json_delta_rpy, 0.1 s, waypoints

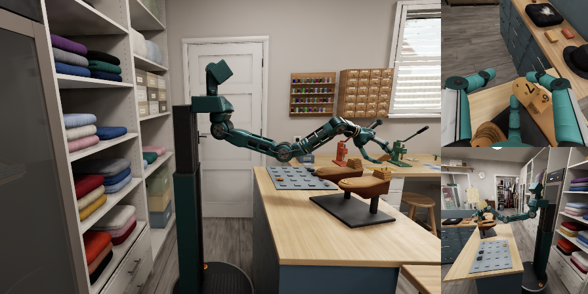R 810 -193 1175, 68 -35 -64, -62 -74 -25, 58, tips 0 -46 152, 28 16 153, -29 16 153. Base. Camera 161 -1211 1433, -7 98 -21, 100 7 -2

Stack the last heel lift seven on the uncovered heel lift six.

{"arm": {"position": {"x": -27.2, "y": -12.9, "z": -0.8}, "rotation": {"roll": 26.2, "pitch": 2.2, "yaw": -5.4}, "grip": 0.29, "thumb": {"thumb_x": 0.0, "thumb_y": -0.1, "thumb_z": 0.0}, "index": {"index_x": -12.3, "index_y": -6.9, "index_z": -4.1}, "middle": {"middle_x": 12.8, "middle_y": -7.1, "middle_z": -4.3}}}
